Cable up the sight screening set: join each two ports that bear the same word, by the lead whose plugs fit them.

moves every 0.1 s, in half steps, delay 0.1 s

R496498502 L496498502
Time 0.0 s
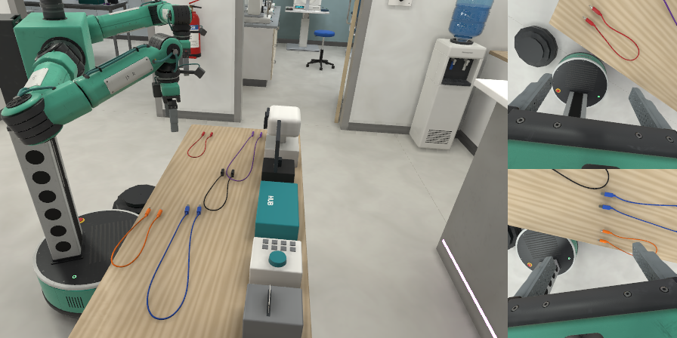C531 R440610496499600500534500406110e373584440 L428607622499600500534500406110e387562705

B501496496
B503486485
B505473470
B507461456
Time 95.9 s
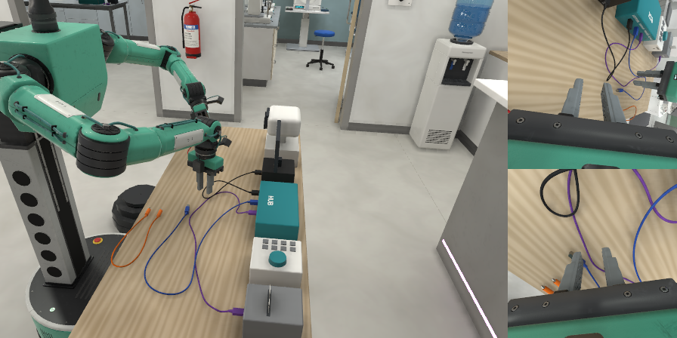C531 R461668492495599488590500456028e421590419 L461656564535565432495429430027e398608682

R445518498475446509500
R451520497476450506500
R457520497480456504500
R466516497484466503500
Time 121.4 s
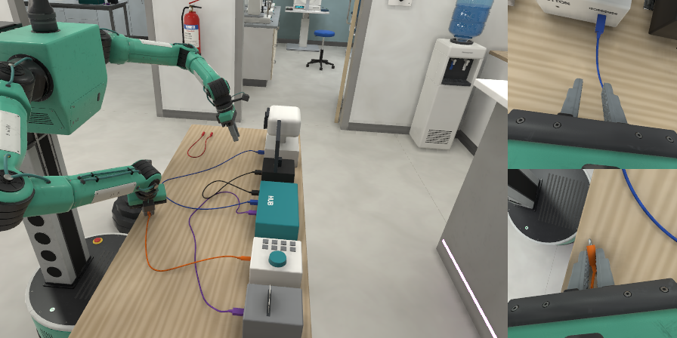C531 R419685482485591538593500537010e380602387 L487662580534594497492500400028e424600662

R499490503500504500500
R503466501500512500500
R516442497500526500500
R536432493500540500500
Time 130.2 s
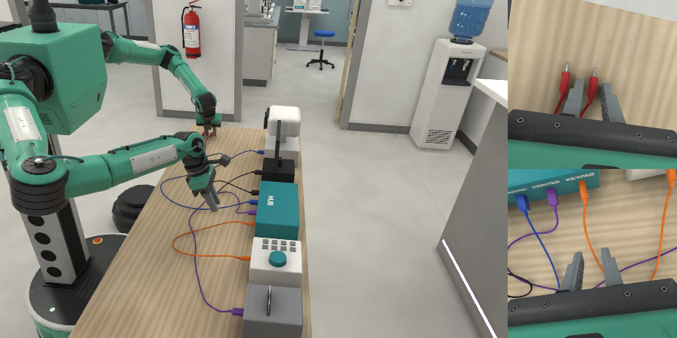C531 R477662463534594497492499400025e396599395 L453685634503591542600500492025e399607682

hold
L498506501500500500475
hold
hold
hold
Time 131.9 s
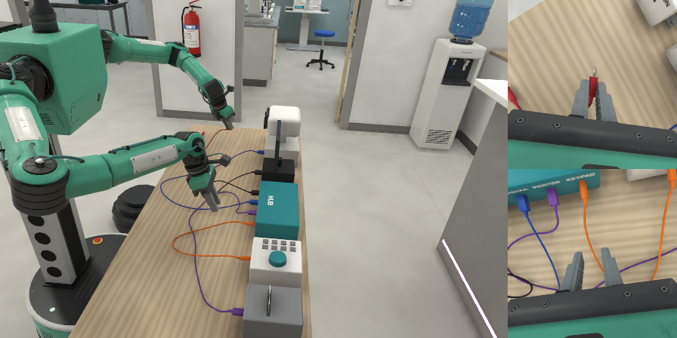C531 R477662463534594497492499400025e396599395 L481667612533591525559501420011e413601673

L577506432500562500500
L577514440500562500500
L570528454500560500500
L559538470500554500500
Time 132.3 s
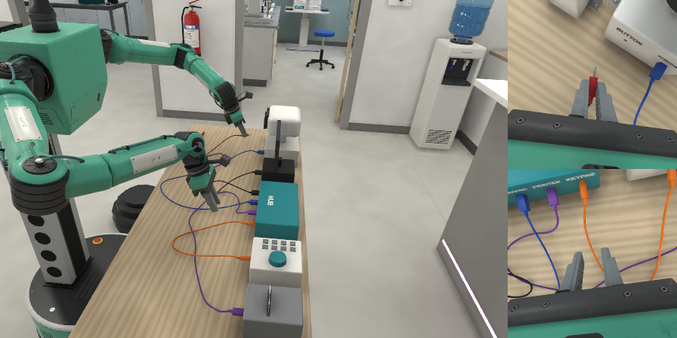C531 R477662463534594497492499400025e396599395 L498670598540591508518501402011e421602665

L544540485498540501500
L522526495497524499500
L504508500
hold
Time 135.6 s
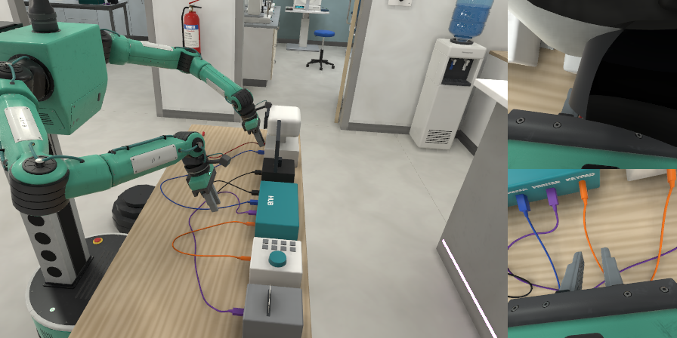C531 R477662463534594497492499400025e396599395 L513676596542591497492500400027e424604661

L466448508500490500500
L452454519500476500500
L437470532500460500500
L426486541501450502500
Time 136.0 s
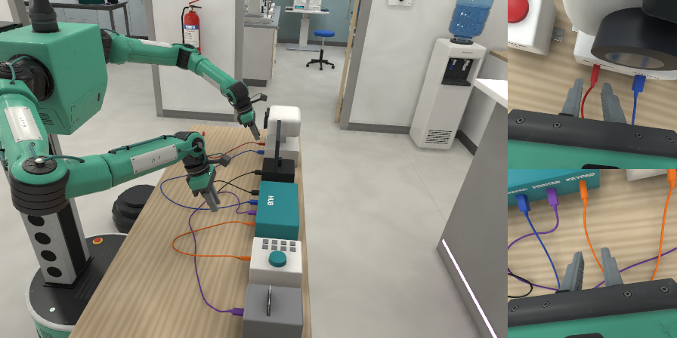C531 R477662463534594497492500400025e396599395 L506667599542591502504500400027e420600667

L418496547499444503500
L414500548498442501500
L412502549500440500500
L412502549501440502500
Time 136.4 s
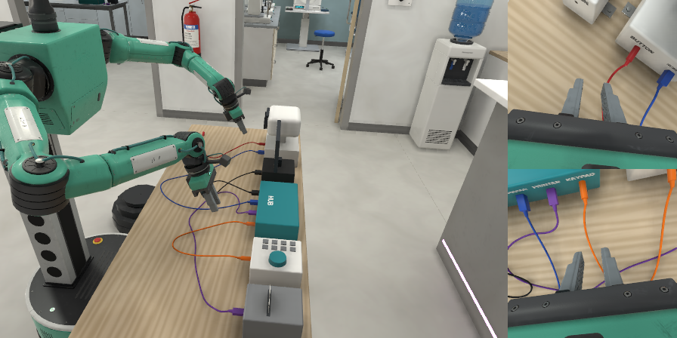C531 R477662463534594497492499400025e396599395 L488666609537591518544499410027e413601674

L412502549501440502500
L410502548499440503500
L411502545498440501500
L411504545500440500500e469496524
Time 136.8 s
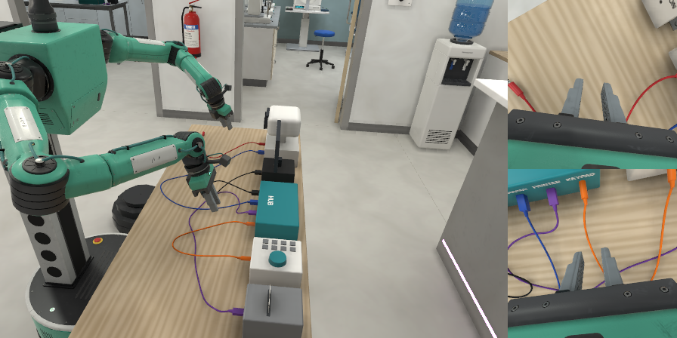C531 R477662463534594497492499400025e396599395 L470667619526591532578500438027e405601680

L413512545501442502500
L416522543499442503500
L423530538499444503500
L435530531500452500500
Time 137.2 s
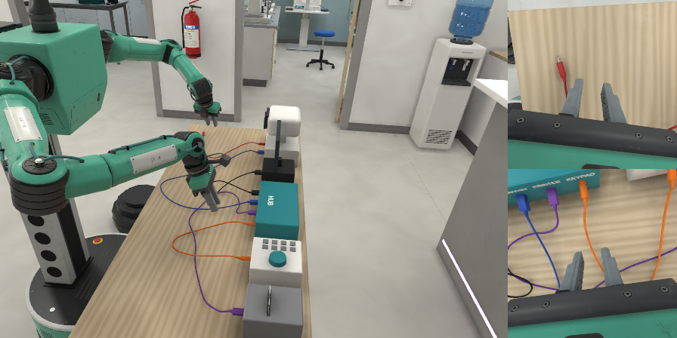C531 R477662463534594497492499400025e396599395 L452670628510592539597500477027e398601684

L456522519500468500500
L478510510
L494502502500496500500
hold
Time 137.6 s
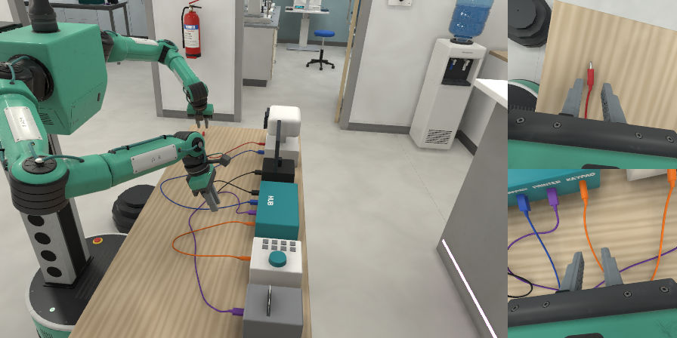C531 R477662463534594497492499400025e397599395 L444674632502592540600500495027e395602686

L499498498
L497510503
L496532511
L497546514
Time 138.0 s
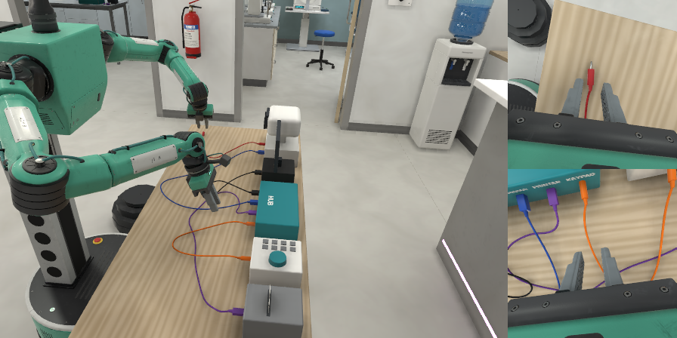C531 R477662463534594497492499400025e397599396 L444676632502592540600500496027e394603686

L498544512
L497534508
L498522505
L499510503
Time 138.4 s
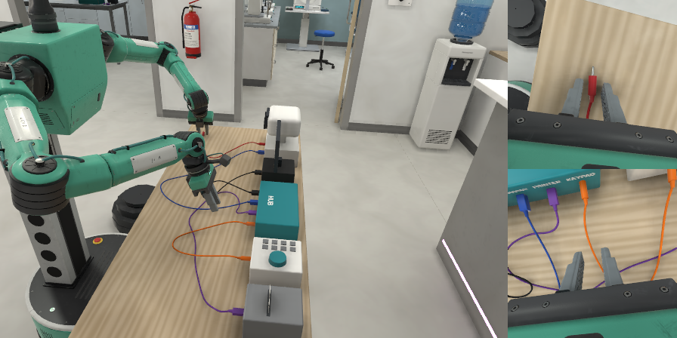C531 R477662463534594497492499400025e397599396 L444685635502591540600500496027e394605686

L498506501
hold
hold
L498506501498500501473
hold
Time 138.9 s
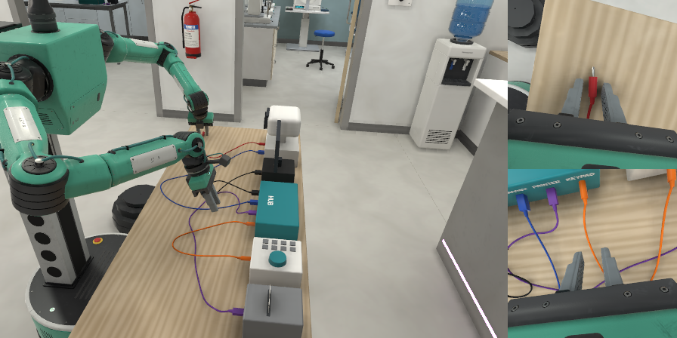C531 R477662463534594497492499400025e397599396 L444685635501591540600500496027e394605686

hold
hold
L501492502500506500500
L505468502500514500500
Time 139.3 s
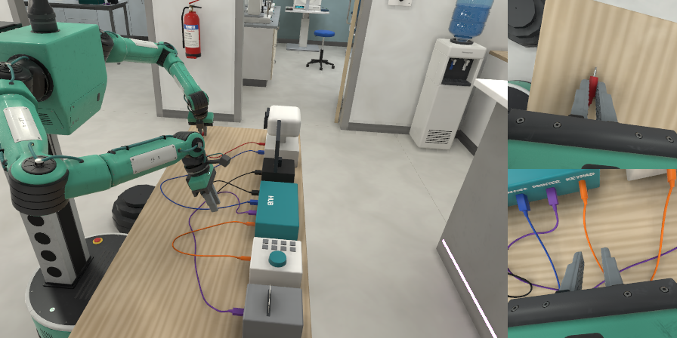C531 R477662463534594497492499400025e397599396 L444685635501592540600501496011e393605686

L522440499501526497500
L540426496501540497500
L560432493502552499500
L577448491500558500500
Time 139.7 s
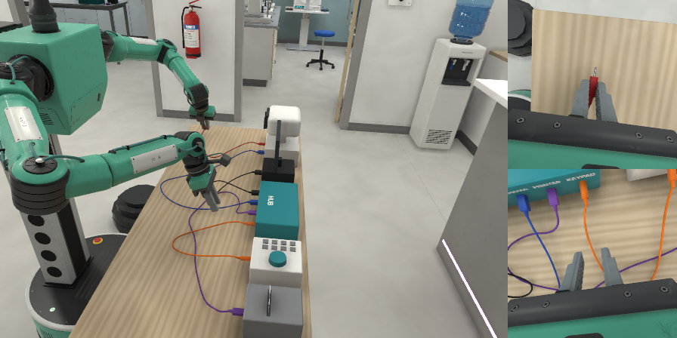C531 R477662463534594497492499400025e396599395 L450673634511592539596500472011e393600687

L591464489500562500500
L599480487502564499500e528488488
L601494487502564499500
L601498487501564497500
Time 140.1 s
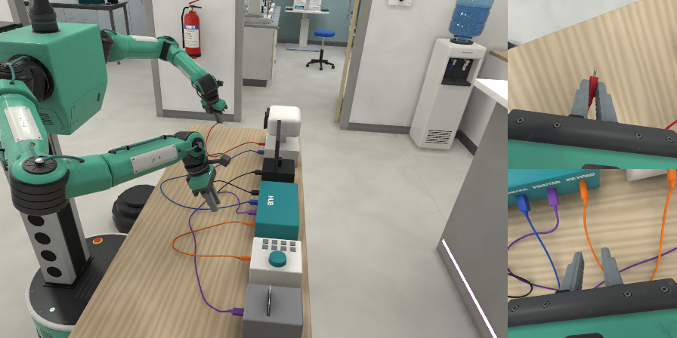C531 R477662463534594497492499400025e397599396 L470667632527591531574501433011e398597685

L601500487499564498500
L603500486499564498500
L596508484499562498500
L589522485501562497500
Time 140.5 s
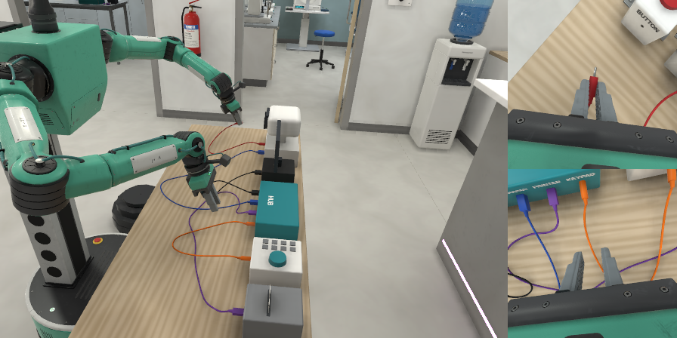C531 R477662463534594497492499400025e396599395 L492668629538591515536500407011e404598681

L577534486501560497500
L559540490499552498500
L536534493499534498500
L514518496499516498500
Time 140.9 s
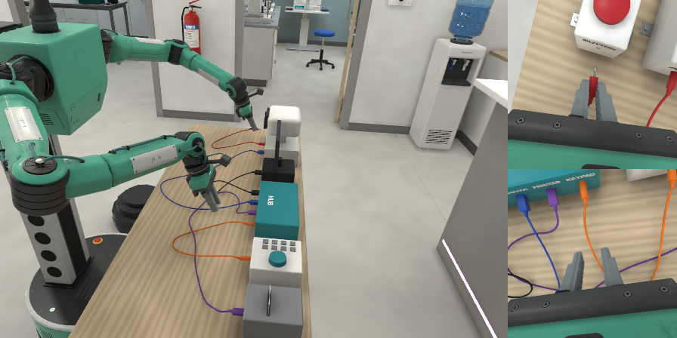C531 R477662463534594497492499400025e396599395 L508675627541591499496500400011e410601676

L500504500500504500500
L496498500
hold
hold
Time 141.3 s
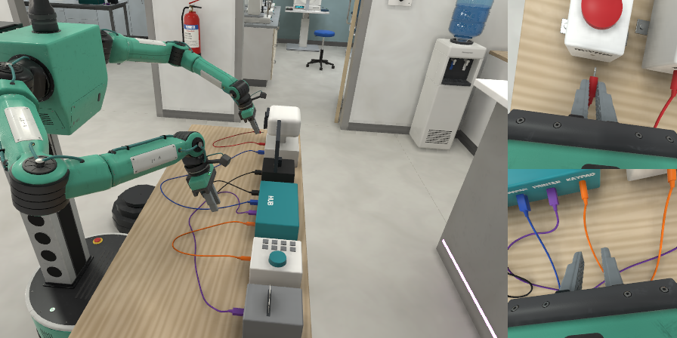C531 R477662463534594497492499400025e396599395 L509677627541591497493500400011e410601676

hold
L497498497
hold
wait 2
L505498507499500498500
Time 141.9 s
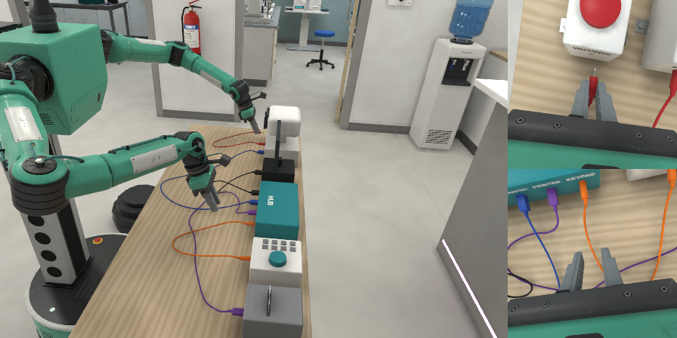C531 R477662463534594497492499400025e396599395 L509677626541591497493500400011e410601676

L513496514500500496500
L516496511
L512496503
L512498497
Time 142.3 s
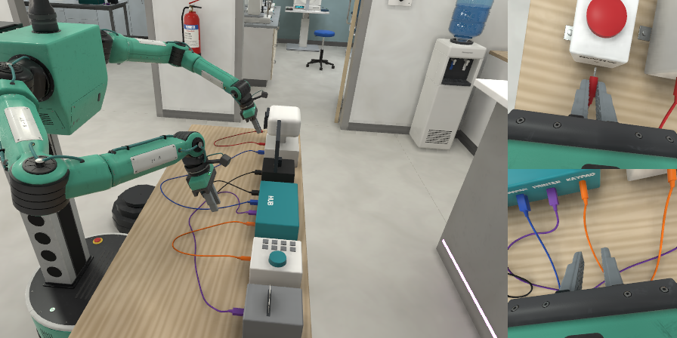C531 R477662463534594497492499400025e396599395 L512677628543590497493500400011e411601675

L514498498
L515496500
L516496497499502498500
L518496496499500494500
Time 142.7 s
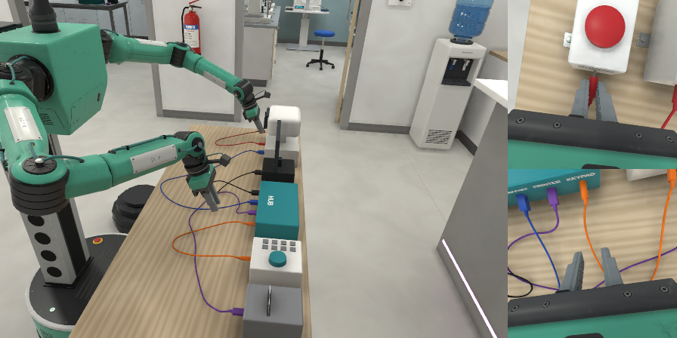C531 R477662463534594497492499400025e396599395 L515677628543590497492500400011e413602674

L518496496
L523496497499500494500
L525496498
hold
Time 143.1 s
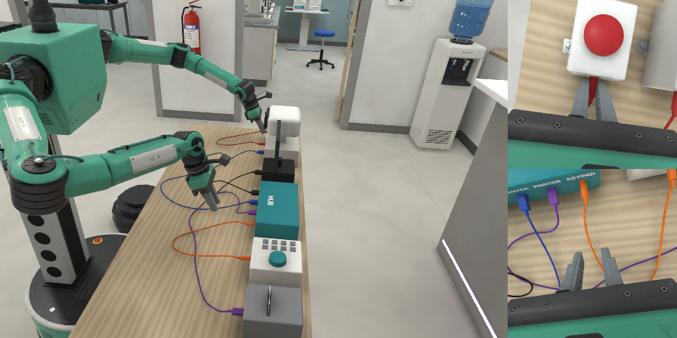C531 R476662463534594497492499400025e397599396 L516677628543590497493500400011e414602672

hold
L519496498
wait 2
L512496497498500496500
L504496498499500498500
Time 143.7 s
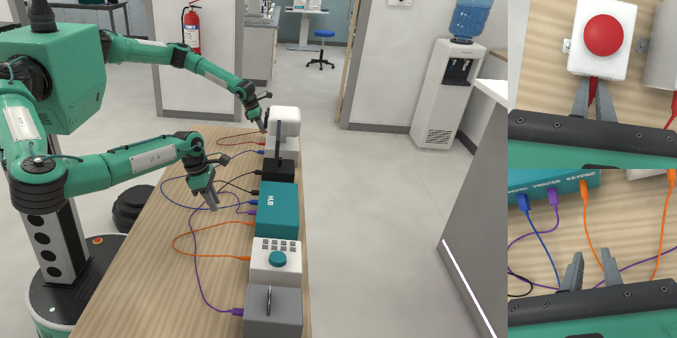C531 R476662463534594497492499400025e397599396 L516677628543590497492500400011e414602672

L499498498
L497498497499500498500
hold
hold
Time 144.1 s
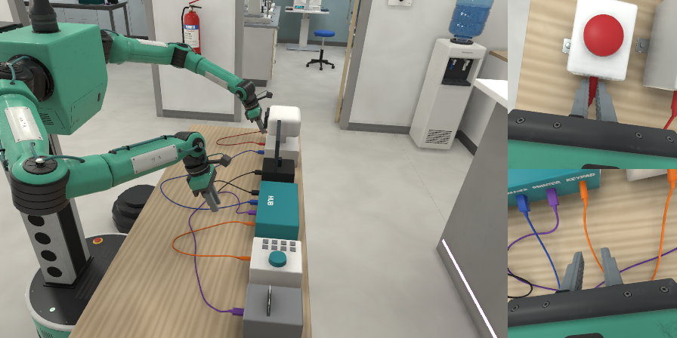C531 R477662463534594497492499400025e397599395 L516677628543590497492500400011e414602673

L498498496500500500534
hold
hold
hold
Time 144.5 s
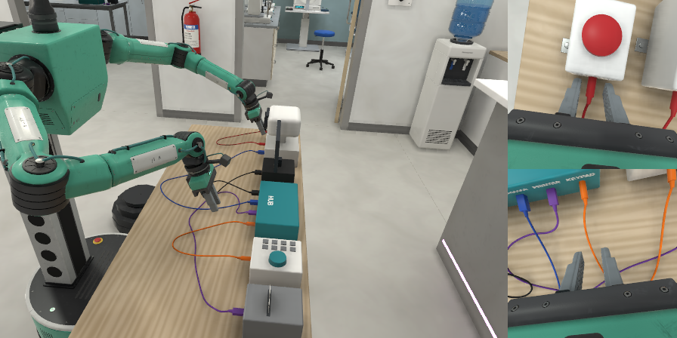C531 R477662463534594497492499400025e396599395 L516677628543590497492500400045e414602673

L490484502
L479460502
L464446503e482470523
L449450503500500504500
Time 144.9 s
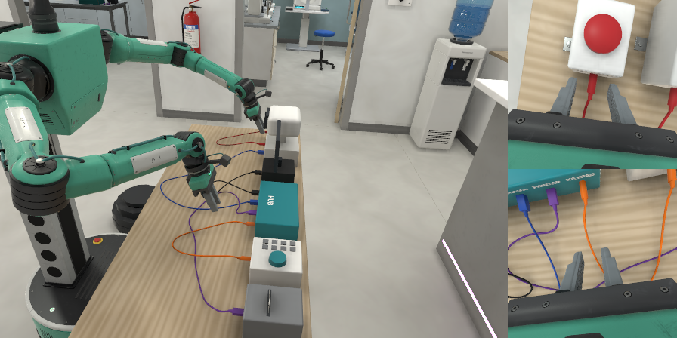C531 R477662463534594497492499400025e396599395 L514672628543590497492500400045e410598676

L433460505500500509500
L420470507500500511500
L418476507500500511500
L428482505502502510500
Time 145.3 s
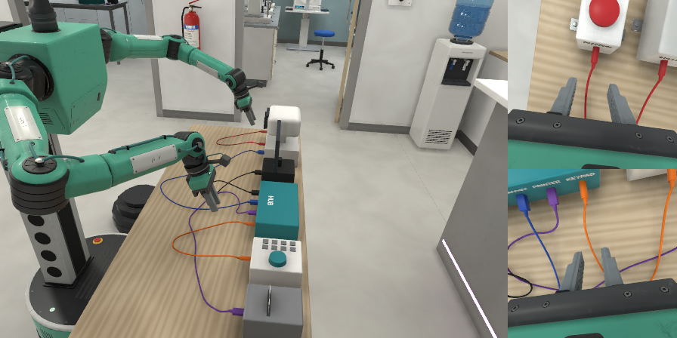C531 R477662463534594497492499400025e396599395 L499664629538593497493500400045e402593684

L449488503501502506500
hold
hold
hold
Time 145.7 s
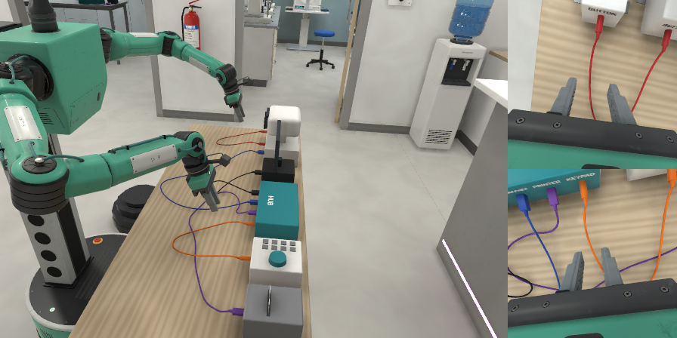C531 R477662463534594497492499400025e396599396 L490662630534594497492500400045e398592686

hold
hold
L496496502
hold
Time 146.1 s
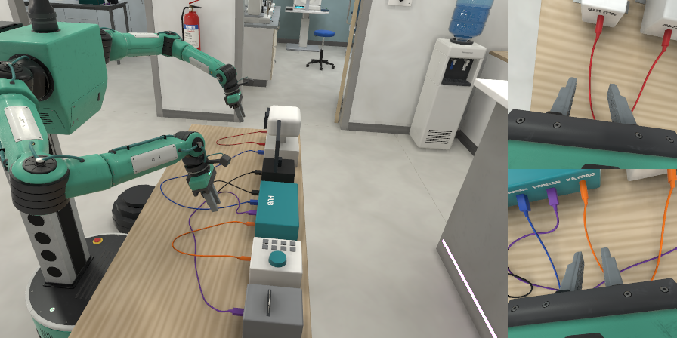C531 R477662463534594497492499400025e396599396 L491662630534594497492500400045e398592686

hold
hold
hold
hold
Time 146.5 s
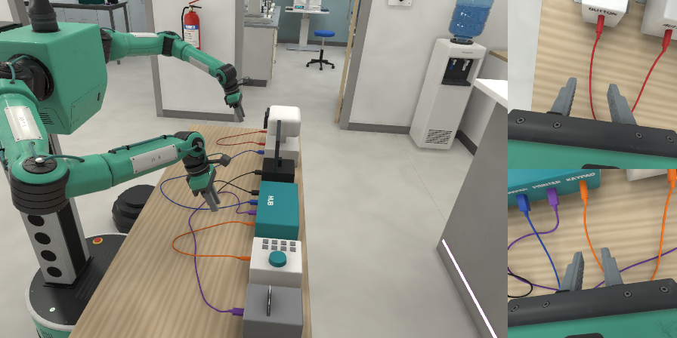C531 R477662463534594497492499400025e396599395 L491662630534594497492500400045e398592686

hold
hold
hold
hold
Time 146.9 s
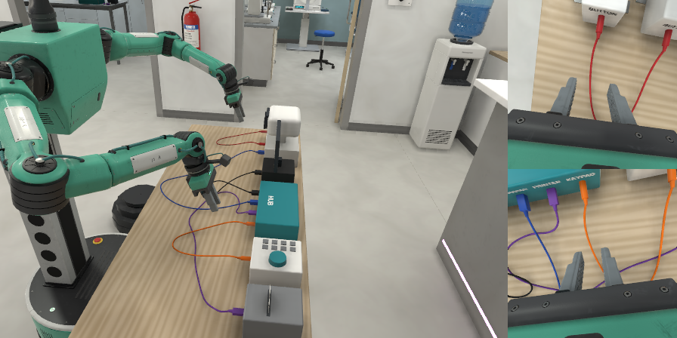C531 R477662463534594497492499400025e396599395 L491662630534594497492500400045e398592686

done
